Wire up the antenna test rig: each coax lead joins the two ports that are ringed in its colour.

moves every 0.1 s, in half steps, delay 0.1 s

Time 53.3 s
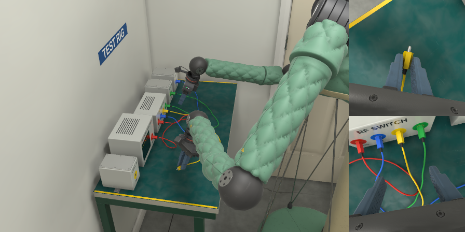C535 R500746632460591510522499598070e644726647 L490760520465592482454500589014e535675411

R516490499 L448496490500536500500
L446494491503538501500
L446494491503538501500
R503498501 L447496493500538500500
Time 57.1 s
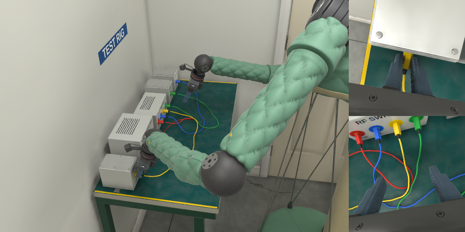C535 R502745632460591509522499598070e645726648 L449767518462592508522500598014e525664412

hold
R504496501 L504496501
hold
L504496501501500502500
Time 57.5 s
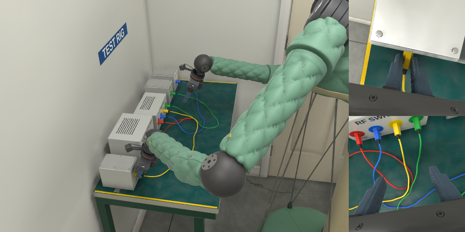C535 R502745632460591509522499598070e645726648 L449767518461592509522500598014e525664412

hold
hold
L504494501500500500514
hold
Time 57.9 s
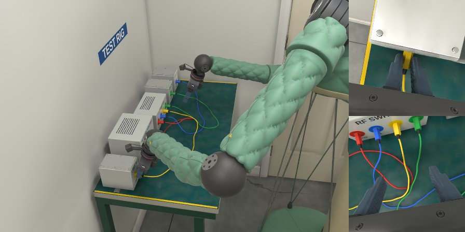C535 R502745632460591509522499598070e646726648 L449767518461592509522500598017e525664411

hold
hold
L503496501
L508488499
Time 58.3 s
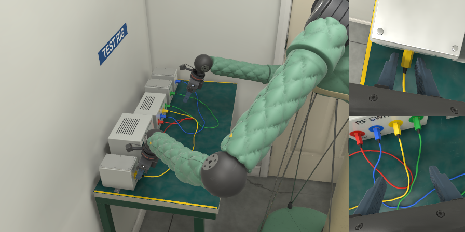C535 R502745632460591509522499598070e646726648 L449767518461592509522500598028e525664411

L518474498
L536452494
L553434494500500500540
L570434501500500500540e505466473
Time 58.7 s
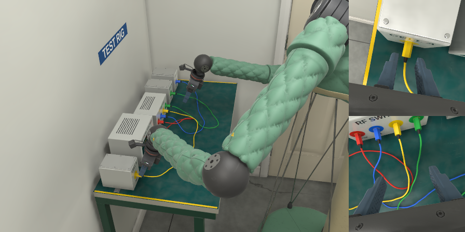C535 R502745632460591509522499598070e646726648 L456758517461592509522500598028e527659406

L583440507498500501540
L585448513500500500521
L579458515
L557470512
